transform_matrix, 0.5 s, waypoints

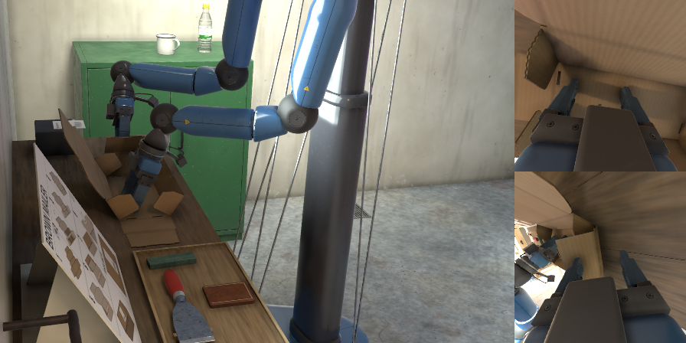R 419 -267 72, 22 63 -75, -7 -75 -66, 69. L 477 -9 19, 38 -6 -92, -15 -99 0, 80. Base. Camera 944 1461 708, -45 -81 -37, -88 47 6
right matrix: 0.973 -0.074 0.219 0.419 -0.199 -0.751 0.629 -0.267 0.118 -0.656 -0.745 0.072; gripper: 0.069
left matrix: 0.914 -0.146 0.379 0.477 -0.135 -0.989 -0.056 -0.009 0.383 0.000 -0.924 0.019; gripper: 0.080
base: 0.000 0.000 0.000

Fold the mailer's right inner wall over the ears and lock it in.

right matrix: 0.974 -0.065 0.217 0.435 -0.203 -0.679 0.705 -0.222 0.102 -0.731 -0.675 0.076; gripper: 0.070
left matrix: 0.916 -0.154 0.369 0.478 -0.141 -0.988 -0.063 -0.009 0.375 0.005 -0.927 0.006
